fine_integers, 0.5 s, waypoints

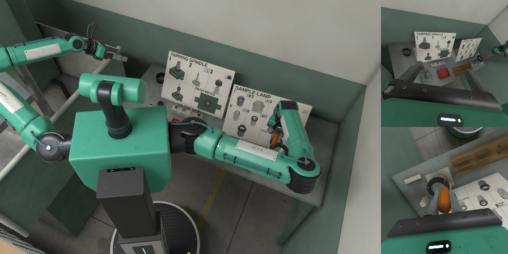R 206 -662 1086, -1 0 -100, 66 75 -1, 25. L 562 42 1346, 23 -78 -58, -85 -45 27, 110. Base. Camera -562 -188 2283, 59 -5 -81, -9 -100 -1
20610,-66222,108634,-11001,-29343,101,2487,56213,4237,134574,20689,-10563,8286,11000,0,0,0

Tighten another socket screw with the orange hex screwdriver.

20696,-66294,108159,-13608,-28257,124,0,56228,4253,134566,20680,-10561,8300,11000,-8,3,0
